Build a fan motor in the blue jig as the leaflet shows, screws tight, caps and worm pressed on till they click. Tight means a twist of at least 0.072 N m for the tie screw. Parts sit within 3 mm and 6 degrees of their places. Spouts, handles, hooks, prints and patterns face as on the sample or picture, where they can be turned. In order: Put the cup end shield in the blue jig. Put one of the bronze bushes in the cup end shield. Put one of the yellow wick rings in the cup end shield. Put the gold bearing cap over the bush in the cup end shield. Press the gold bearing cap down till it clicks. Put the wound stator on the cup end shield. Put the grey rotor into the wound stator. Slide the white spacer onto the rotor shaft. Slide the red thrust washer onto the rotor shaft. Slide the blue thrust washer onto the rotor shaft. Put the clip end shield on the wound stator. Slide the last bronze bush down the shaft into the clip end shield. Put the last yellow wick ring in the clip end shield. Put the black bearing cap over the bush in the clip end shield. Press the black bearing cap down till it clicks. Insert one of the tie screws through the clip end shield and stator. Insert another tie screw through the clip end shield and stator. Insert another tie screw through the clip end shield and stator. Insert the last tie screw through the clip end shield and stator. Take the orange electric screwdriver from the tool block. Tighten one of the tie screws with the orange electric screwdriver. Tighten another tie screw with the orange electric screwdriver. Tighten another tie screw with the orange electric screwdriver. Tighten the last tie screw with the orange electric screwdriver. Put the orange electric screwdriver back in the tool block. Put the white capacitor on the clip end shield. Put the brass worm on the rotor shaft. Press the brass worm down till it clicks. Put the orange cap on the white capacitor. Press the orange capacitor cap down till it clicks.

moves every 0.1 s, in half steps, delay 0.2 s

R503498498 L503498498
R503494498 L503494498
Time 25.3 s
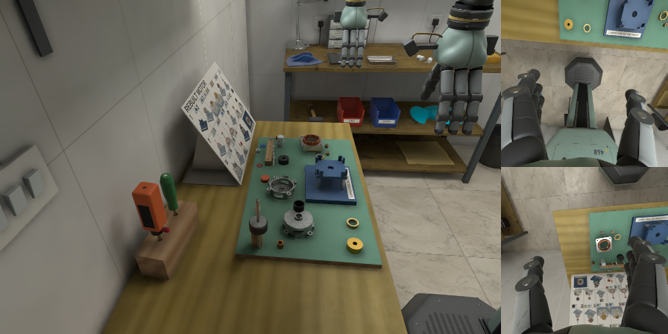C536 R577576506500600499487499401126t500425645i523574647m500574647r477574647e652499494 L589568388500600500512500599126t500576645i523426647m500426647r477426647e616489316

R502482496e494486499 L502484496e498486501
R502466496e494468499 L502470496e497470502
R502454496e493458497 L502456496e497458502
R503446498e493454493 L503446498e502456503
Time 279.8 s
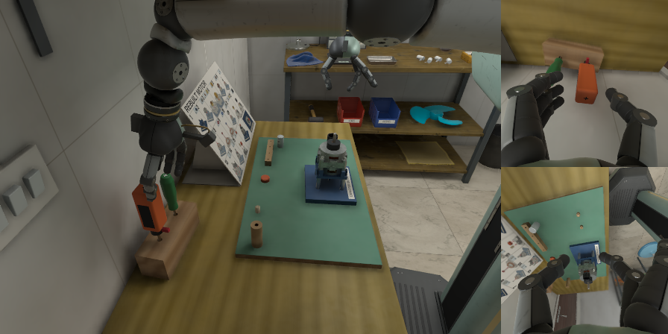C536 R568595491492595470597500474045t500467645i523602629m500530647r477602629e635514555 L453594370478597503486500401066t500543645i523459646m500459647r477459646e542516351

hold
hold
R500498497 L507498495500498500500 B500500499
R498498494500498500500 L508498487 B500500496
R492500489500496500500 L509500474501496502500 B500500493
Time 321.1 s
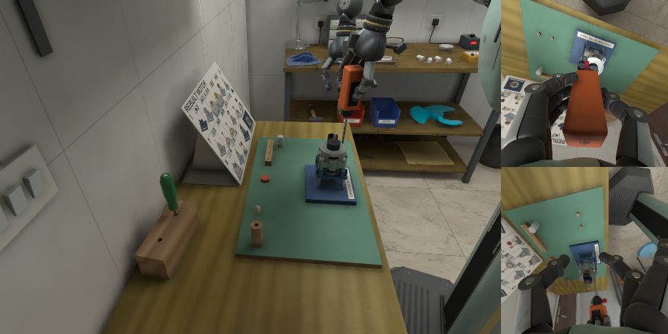C536 R568595491492595470597500474045t500467645i523602629m500530647r477602629e636510550 L563579440478598500510502401036t500529644i523482646m500476646r477477646e554475380

hold
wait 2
L502500496
L502504496
L503504498
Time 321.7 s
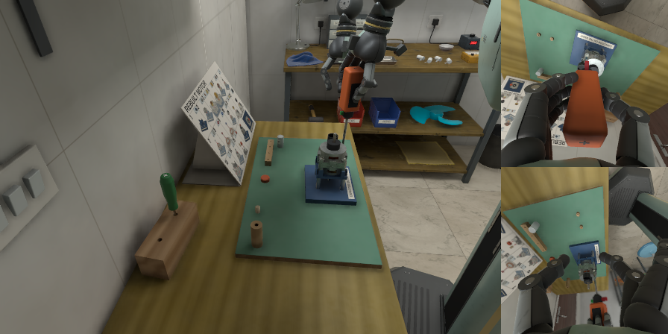C536 R568595491492595470597500474045t500467645i523602629m500530647r477602629e636510550 L563580441478598500510502401036t500529644i523482646m500476646r477477646e554475380

L503504498
L500504497
L500504497
hold
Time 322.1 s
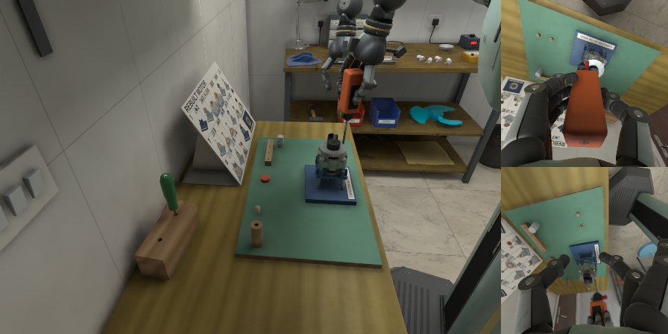C536 R568595491492595470597500474045t500467645i523602629m500530647r477602629e636510550 L563581441478598500510502401036t500529644i523482646m500476646r477477646e553476381

hold
L499504496
hold
hold
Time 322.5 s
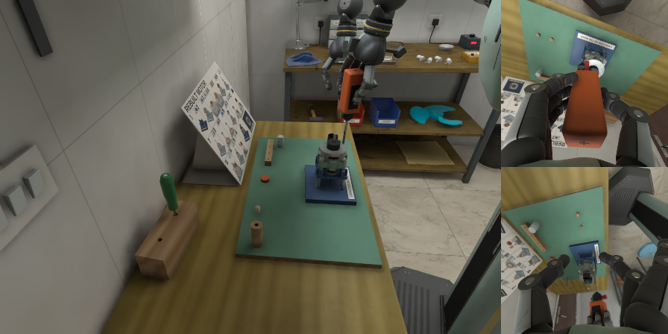C536 R568595491492595470597500474045t500467645i523602629m500530647r477602629e636510550 L563581441478598500510502401036t500529644i523482646m500476646r477477646e553476381

hold
hold
L500506497
hold
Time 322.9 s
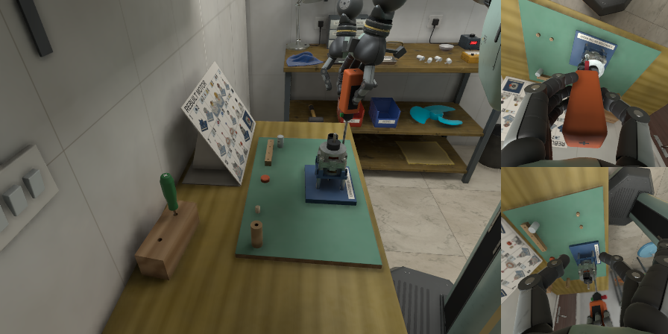C536 R568595491492595470597500474045t500467645i523602629m500530647r477602629e636510550 L563581441478598500510502401036t500529644i523482646m500476646r477477646e553476381

hold
L501506494
hold
hold
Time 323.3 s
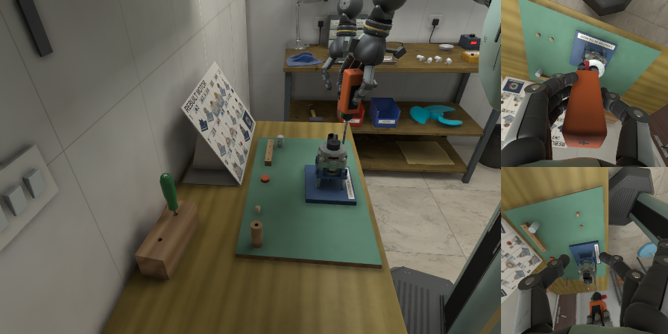C536 R568595491492595470597500474045t500467645i523602629m500530647r477602629e636510550 L563581441478598500510502401036t500529644i523482646m500476646r477477646e553476381

hold
hold
hold
L500506497
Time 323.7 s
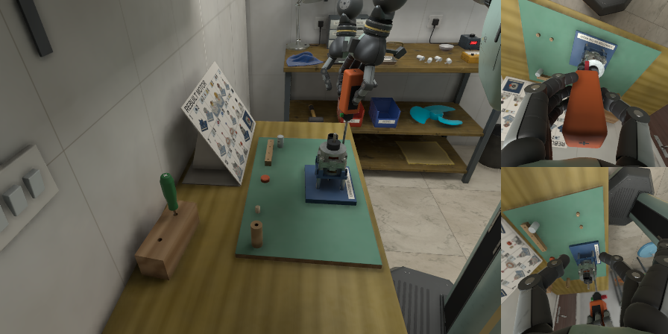C536 R568595491492595470597500474045t500467645i523602629m500530647r477602629e636510550 L563581441478598500510502401036t500529644i523482646m500476646r477477646e553476381

hold
hold
hold
L499506496
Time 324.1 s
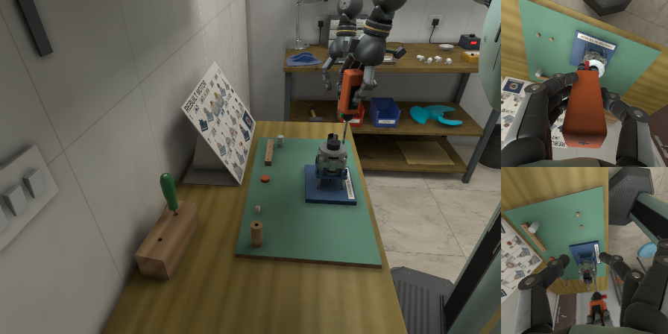C536 R568595491492595470597500474045t500467645i523602629m500530647r477602629e636510550 L563581441478598500510502401036t500529644i523482646m500476646r477477646e553476381

hold
hold
hold
hold
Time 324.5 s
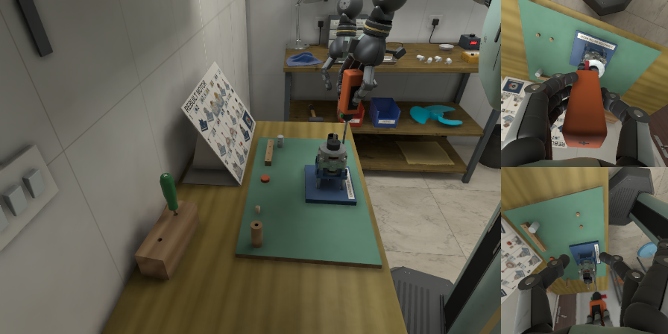C536 R568595491492595470597500474045t500467645i523602629m500530647r477602629e636510550 L563582441478598500510502401036t500529644i523482646m500476646r477477646e553477381

hold
L502506496
hold
hold
